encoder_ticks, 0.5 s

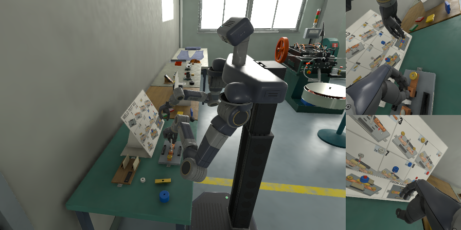R joints 88 43 -97 119 14 -85 54, 419 -315 113, 0 0 -100, 87 -50 0, 31, tips 15 24 124, 23 70 126, 6 70 126, -10 40 66, -21 39 59. L joints 19 35 -87 103 19 -69 28, 353 -98 69, 0 0 -100, -64 77 0, 8, tips 15 -32 125, 24 -55 125, 7 -56 125, -10 -42 61, -21 -40 55. Torso joints 621. Base. Camera 279 915 805, 6 -88 -47, -100 -6 -2
3049,2532,940,3405,2207,1079,2663,31,15,24,124,23,70,126,6,70,126,-10,40,66,-21,39,59,2261,2443,1056,3226,2261,1259,2363,8,15,-32,125,24,-55,125,7,-56,125,-10,-42,61,-21,-40,55,621,0,0,2048

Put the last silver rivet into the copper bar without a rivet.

3051,2531,938,3403,2205,1082,2663,31,15,24,125,23,70,126,6,70,126,-10,40,66,-21,39,60,2271,2439,1037,3213,2253,1276,2367,0,15,-38,123,23,-53,125,6,-53,125,-10,-41,60,-21,-40,55,622,0,0,2048
